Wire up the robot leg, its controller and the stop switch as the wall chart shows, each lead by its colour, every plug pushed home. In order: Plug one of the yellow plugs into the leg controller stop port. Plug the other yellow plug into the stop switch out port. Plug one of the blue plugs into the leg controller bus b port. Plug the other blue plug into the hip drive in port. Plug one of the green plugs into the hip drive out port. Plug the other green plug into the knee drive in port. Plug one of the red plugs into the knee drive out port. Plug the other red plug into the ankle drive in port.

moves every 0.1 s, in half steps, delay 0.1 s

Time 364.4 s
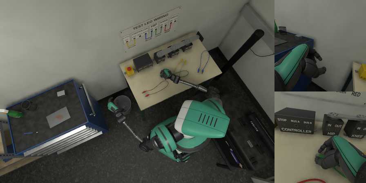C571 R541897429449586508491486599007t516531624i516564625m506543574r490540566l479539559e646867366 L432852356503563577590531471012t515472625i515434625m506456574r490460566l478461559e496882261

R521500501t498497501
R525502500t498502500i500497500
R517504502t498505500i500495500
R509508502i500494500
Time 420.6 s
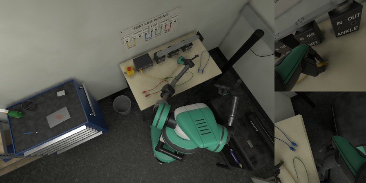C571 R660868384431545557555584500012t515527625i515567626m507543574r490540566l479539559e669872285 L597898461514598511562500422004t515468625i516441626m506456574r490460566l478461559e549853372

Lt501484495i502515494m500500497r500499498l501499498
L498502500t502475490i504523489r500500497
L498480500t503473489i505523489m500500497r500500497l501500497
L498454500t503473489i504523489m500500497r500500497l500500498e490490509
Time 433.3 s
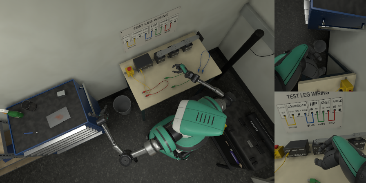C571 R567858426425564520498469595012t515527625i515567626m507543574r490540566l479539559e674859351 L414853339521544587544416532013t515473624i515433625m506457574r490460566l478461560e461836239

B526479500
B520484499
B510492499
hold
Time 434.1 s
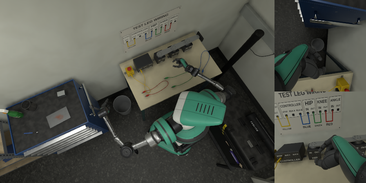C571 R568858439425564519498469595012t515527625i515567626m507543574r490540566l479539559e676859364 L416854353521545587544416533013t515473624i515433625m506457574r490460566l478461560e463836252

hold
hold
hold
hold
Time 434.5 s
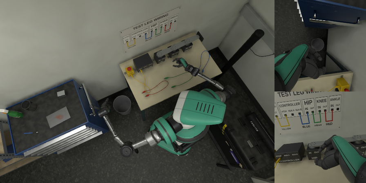C571 R569859440425564519498469595012t515527625i515567626m507543574r490540566l479539559e676859365 L416854353521545587544416533013t515473624i515433625m506457574r490460566l478461560e463836253

hold
R530510505501486496500
R558516508500472492500
R566516509502468489500e562392493
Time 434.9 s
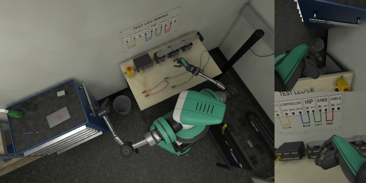C571 R572860440426565515492469595012t515527625i515567626m507543574r490540566l479539559e678856364 L415854353521545587544416533013t515473624i515433625m506457574r490460566l478461560e463836253

R560512510502470491500e541416492
R556514511500474492500e527440491
R557514513500476492500e514474488
R556514511502474491500e502514483
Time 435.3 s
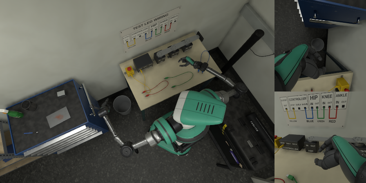C571 R585864441429570500470470591012t515527625i515567626m507543574r490540566l479539559e688838362 L416854353521545587544416533013t515473624i515433625m506457574r490460566l478461560e463836253

R562516509502470491500e493532487
R568518510502466489500e491530496
R575522511502464489500e489522507
R577522510501462487500
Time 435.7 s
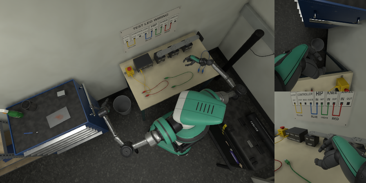C571 R598867443435575486449472581012t515527625i515567626m507543574r490540566l479539559e688842360 L416854353521545587544416533013t515473624i515433625m506457574r490460566l478461560e463836253

R577522510501462487500
R577522510501462487500
R577522510501464487500
R576522508501464487500e493464545
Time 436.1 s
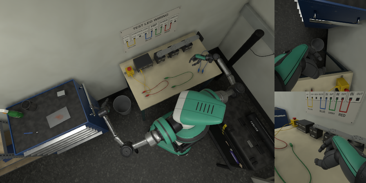C571 R614872444447579471428475565012t515527625i515567626m507543574r490540566l479539559e686843365 L416854353521545587544416533013t515473624i515433625m506457574r490460566l478461560e463836253

R574528509501464487500
R570540510501464487500
R568546508501466487500
R565542507501470487500
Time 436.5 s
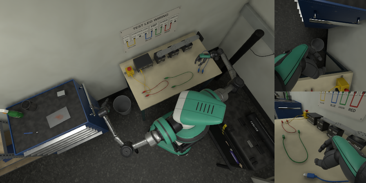C571 R629879445462583460412481544012t515527625i515567626m507543574r490540566l479539559e683835374 L416854353521545587544416533013t515473624i515433625m506457574r490460566l478461560e463836253

R557536505502472489500
R532524503501482494500
R510510500499492496500
hold
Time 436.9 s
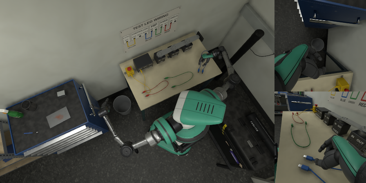C571 R639885446473585455406485529012t515527625i515567626m507543574r490540566l479539559e678836382 L416854353521545587544416533013t515473624i515433625m506457574r490460566l478461560e463836253

hold
R498500500
hold
R494512491
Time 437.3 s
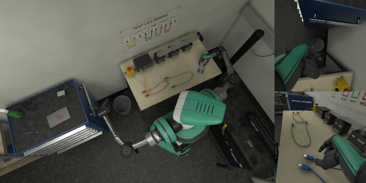C571 R639885446474585455405486529012t515527625i515567626m507543574r490540566l479539559e677836382 L416854353521545587544416533013t515473624i515433625m506457574r490460566l478461560e463836253

R486534475500498500500e510508483
R481550464500496500500
R483554465500496500500
R487546474t500506500i500494500
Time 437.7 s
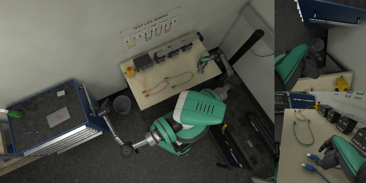C571 R636893441475585455405486527012t515527625i515567626m507543574r490540566l479539559e679838380 L416854353521545587544416533013t515473624i515433625m506457574r490460566l478461560e463836253

R493534487
R498518499t500506500i500493500
Rt499505500i501493500
Rt498505500i501493500
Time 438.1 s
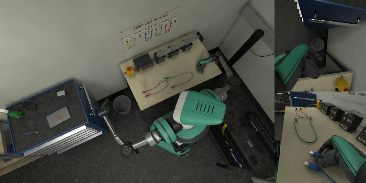C571 R635898439475585455405486527003t517533625i515560626m507543574r490540566l479539559e679840378 L416854353521545587544416533013t515473624i515433625m506457574r490460566l478461560e463836253

Rt498505498i501494498
Rt499514495i503485494m500500498r500500498l500500498
Rt500524490i504478489m500500497r500500497
Rt500527488i504476488m500500497r500500497l501500497
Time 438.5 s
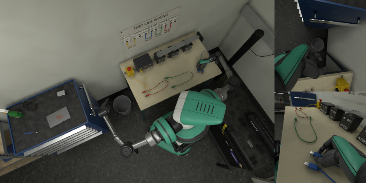C571 R635898439475585455405486527001t518534625i517557626m507543573r490540565l479539558e679840378 L416854353521545587544416533013t515473624i515433625m506457574r490460566l478461560e463836253

R498496499t500526489m500500497r500500497
R496474499498502500500i503475488m500500497r500500497l501501497
R488454501490510500500t500522491i502478490m500500497r500500497
R478442501479520499500t500514495i501485494m500500497r500500497l500500498
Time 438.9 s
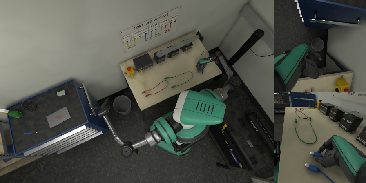C571 R635895439474585454405487528000t517535624i516557625m507543569r490540561l479540555e680839378 L416854353521545587544416533013t515473624i515433625m506457574r490460566l478461560e463836253

R469452501473526498500t500512496i501488496m500500497r500501497l500500498
R464470503471528499500t501512496m500500497l500500498e506478499
R459490502470530497500t502514496i502487496m500500497r500501498l500501498
R455498501470530497500t502512497i502488496m500501498
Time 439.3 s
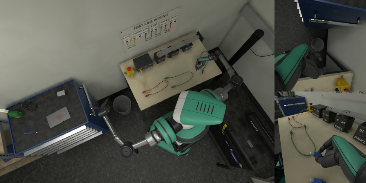C571 R628886439466576444412495546001t516535624i516558626m507543565r490541558l479540552e681833378 L416854353521545587544416533013t515473624i515433625m506457574r490460566l478461560e463836253

R451500500471528499500t502512496r499501499l500501499
R446500499471528499500t501514495i502486495m500501499r499501499l500501499
R442502498470530497500t501513496i502488496
R438502499470530497500t501514496i502487495r500501499
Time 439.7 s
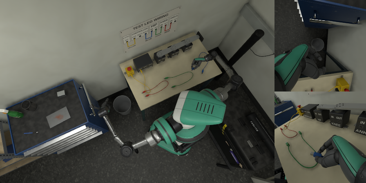C571 R617886438456563436423509563001t517535624i516558626m507545563r490542556l478541551e681833378 L416854353521545587544416533013t515473624i515433625m506457574r490460566l478461560e463836253

R436502499471530499500t502516495i503484494
R434500500473528498500t502519493i503482492
R432502498472528496500t503521492i504480492
R430500499470530497500t503524490i504478490
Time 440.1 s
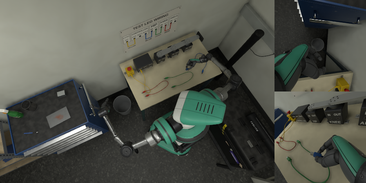C571 R603886438444551434437525573001t517535625i516557625m507545563r490543556l478541551e681835378 L416854353521545587544416533013t515473624i515433625m506457574r490460566l478461560e463836253

R427500497471530499500t503526489i503475488
R427500497471530499500i500474487
R425502496471530499500t505525490i502474488
R425500496470530497500t505525489i504475488
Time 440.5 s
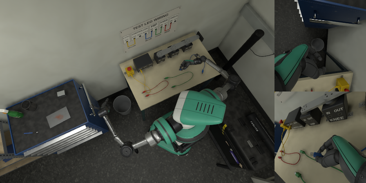C571 R587886437432538437453543577000t516535624i516557626m507545563r490543556l478541551e679838380 L416854353521545587544416533013t515473624i515433625m506457574r490460566l478461560e463836253

R425500496470528497500
R425498496472528496500
R424500494471530499500e480512517
R424500494471530499500
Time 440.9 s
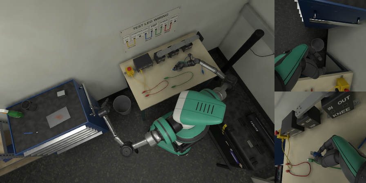C571 R571885437421528445469559574000t518536624i516557626m507545563r490543556l478541551e675842382 L416854353521545587544416533013t515473624i515433625m506457574r490460566l478461560e463836253

R426500493470530497500
R427498495470528497500
R429498495470528497500
R431498494470530497500t502522492i504478491
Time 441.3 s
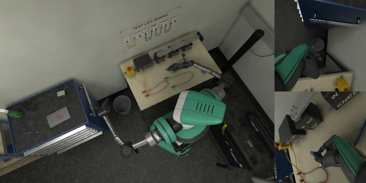C571 R556885436412519457485575565000t519536624i516557626m507545563r490543556l478541551e669845386 L416854353521545587544416533013t515473624i515433625m506457574r490460566l478461560e463836253

R433498494470530497500t502523490i504476489
R436500493468528497500t501521492i504479491
R438500492468528497500t501519493i504480492
R441500494470530497500t500511497i502487496
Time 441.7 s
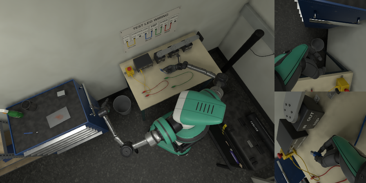C571 R542885435405513472498587549000t519536624i516558626m507545563r490543556l478541551e662849390 L416854353521545587544416533013t515473624i515433625m506457574r490460566l478461560e463836253

R445498493470530497500
R449498494470528497500t501512496
R452502497468528497500i501488496
R454508505468528497500
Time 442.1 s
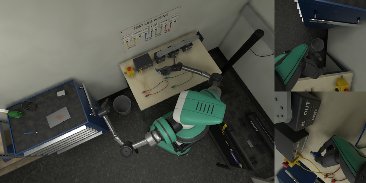C571 R530884435401512489508595529001t518535625i516557626m507545563r490543556l478541551e653854393 L416854353521545587544416533013t515473624i515433625m506457574r490460566l478461560e463836253

R456514513470528497500
R461520518475526498500t498513496i502486495
R470522522481520498500e459508508
R481522523
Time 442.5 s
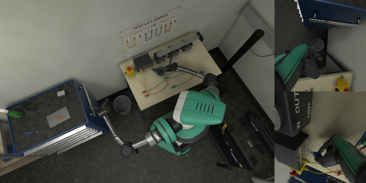C571 R522888438401513506513599508001t517535625i516558626m507545563r490543556l478541551e642858395 L416854353521545587544416533013t515473624i515433625m506457574r490460566l478461560e463836253

R490514519t500514495i503485494
R498508509t500513496i502486495
hold
hold
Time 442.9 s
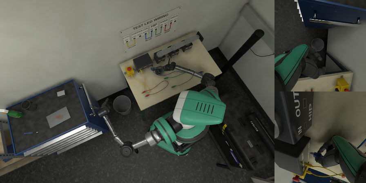C571 R520890442401513508514599505001t516535625i516557626m507545563r490543556l478541551e638858396 L416854353521545587544416533013t515473624i515433625m506457574r490460566l478461560e463836253

hold
R499500504497506503500
R500500510493510506500
R499498513489512507500
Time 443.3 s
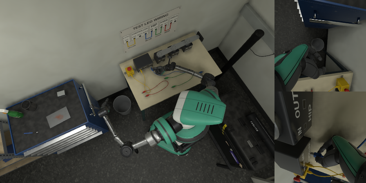C571 R520890442401512510512599503001t515535625i516557626m507545563r490543556l478541551e638859395 L416854353521545587544416533013t515473624i515433625m506457574r490460566l478461560e463836253

R499496513491512506500
R498498509495508505500
hold
hold
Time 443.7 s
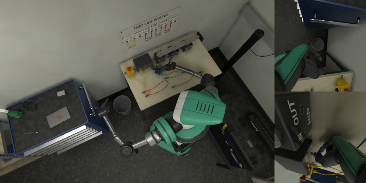C571 R519890445402509516509600498001t515535625i516557626m507545563r490543556l478541551e638860395 L416854353521545587544416533013t515473624i515433625m506457574r490460566l478461560e463836253

hold
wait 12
R500498502496502501500
R499498504494502501500
R498498507
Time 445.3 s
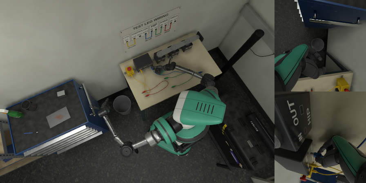C571 R519890445402509516508600497001t515535625i516557626m507545563r490543556l478541551e638860395 L416854353521545587544416533013t515473624i515433625m506457574r490460566l478461560e463836253

R497498505
R498498507
R496498509
hold
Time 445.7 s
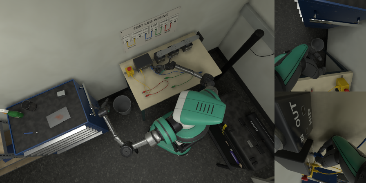C571 R519890446402509516508600495001t515535625i516557626m507545563r490543556l478541551e636860395 L416854353521545587544416533013t515473624i515433625m506457574r490460566l478461560e463836253

hold
R500500502500500500500t502516495i503484494
Rt502518494i504481493
R499498502t503524491i505476490
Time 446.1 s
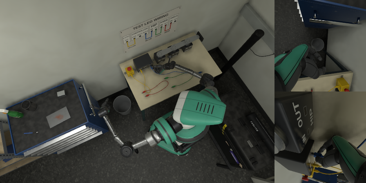C571 R519890447402509516508600495001t515535625i516558626m507545563r490543556l478541551e636860395 L416854353521545587544416533013t515473624i515433625m506457574r490460566l478461560e463836253

R496496507t504531486i505468484
R493492512t504534483i505464480
R493492514
R492492516i507464480
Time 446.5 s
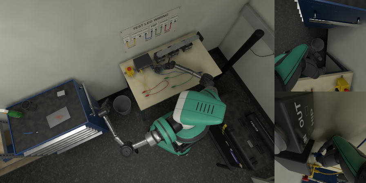C571 R518890447402509516508600495000t514537624i516558626m507545563r490543556l478541551e635860396 L416854353521545587544416533013t515473624i515433625m506457574r490460566l478461560e463836253

R490490517i507464480
R488488519
R486488520
R487488522
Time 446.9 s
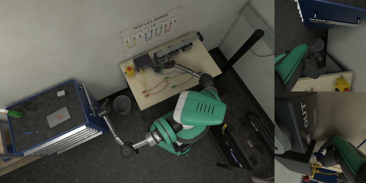C571 R518889448402510515509599494000t513538624i516559626m507545563r490543556l478541551e633859396 L416853353521545587544416533013t515473624i515433625m506457574r490460566l478461560e463836253

hold
hold
hold
hold
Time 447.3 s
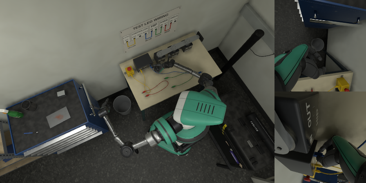C571 R517889449402510515509599494000t513538623i515559626m507545563r490543556l478541551e632859396 L416853353521545587544416533013t515473624i515433625m506457574r490460566l478461560e463836253

hold
hold
hold
R496496507t504523490i505472488
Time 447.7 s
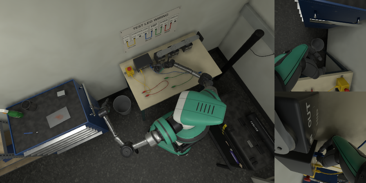C571 R517889449402510515509599494000t513539623i515559626m507545563r490543556l478541551e632859396 L416853353521545587544416533013t515473624i515433625m506457574r490460566l478461560e463836253

R500500502t501507498i501492498
R500500502t500499500i500501500
R502500501t500499500i500501500
R519498502t500499500i500501500
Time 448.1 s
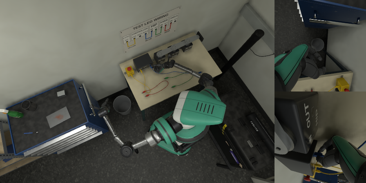C571 R517889449402509516508600494001t513537624i515561627m507545563r490543556l478541551e633859396 L416854353521545587544416533013t515473624i515433625m506457574r490460566l478461560e463836253

R537492501t500498499i500501499
R548470503504498499500t500494500i499505499m500500502r500499502l500499501
R548446501507496496500t501492500i499506499m500499505r500499504l500499503
R535432500517492492500t502494501m500499504e540464511
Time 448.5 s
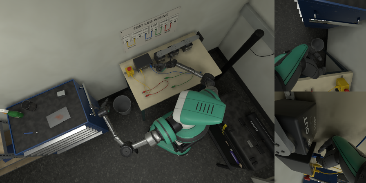C571 R523887450402509516508600496005t513534623i515563626m507545563r490542556l478541551e639858396 L416854353521545587544416533013t515473624i515433625m506457574r490460566l478461560e463836253

R524432498528488487500i500501500m499499507r500499506l501499505
R518452498534486486500t501498501m499500504
R519474495534486486500m499501504r500499505l500500503
R523486494534486486500m500500502r500500502l500500502
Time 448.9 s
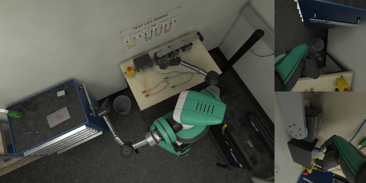C571 R530875449402514511516598514013t514528624i515568626m506543570r490541563l479540556e646851398 L416854353521545587544416533013t515473624i515433625m506457574r490460566l478461560e463836253

R527486493535486485500m500500502r500500502l500500502
R529486493535486485500m500500502
R531486492534486486500m500500502
R533484492534484486500
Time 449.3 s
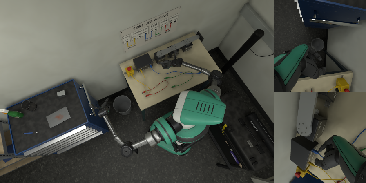C571 R535872448403522506523589539013t514527625i515567626m506543573r490541566l478540559e651848397 L416854353521545587544416533013t515473624i515433625m506457574r490460566l478461560e463836253

R535484491535484485500l501499501
R535482491535486485500
R537482491534486486500
R537482491534486486500
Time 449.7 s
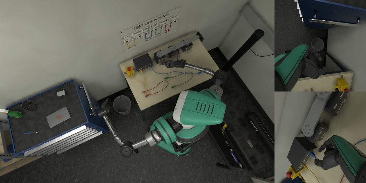C571 R542870446405532503527574562013t514527625i515567626m506543574r490541566l479539560e659843395 L416854353521545587544416533013t515473624i515433625m506457574r490460566l478461560e463836253

R537484491534486486500
R537482491535486485500
R537482491534486486500
R536482489534486486500
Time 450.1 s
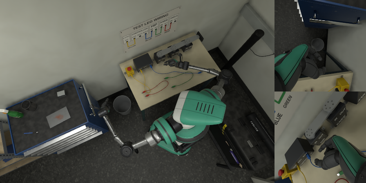C571 R550866445409541503527553580013t514527625i515567626m506543574r490540566l479539560e667838392 L416854353521545587544416533013t515473624i515433625m506457574r490460566l478461560e463836253

R536484489534486486500
R534484489535486485500
R533484492535486485500
R531484492534486486500
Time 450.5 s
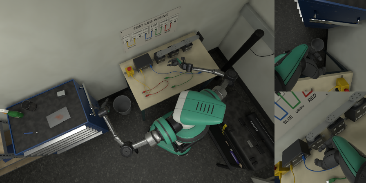C571 R558863443413549505523529593013t514527625i515567626m506543574r490540566l479539560e674830388 L416854353521545587544416533013t515473624i515433625m506457574r490460566l478461560e463836253

R530486495534484486500
R528488495534484486500
R525490494534486486500
R521490495534486486500
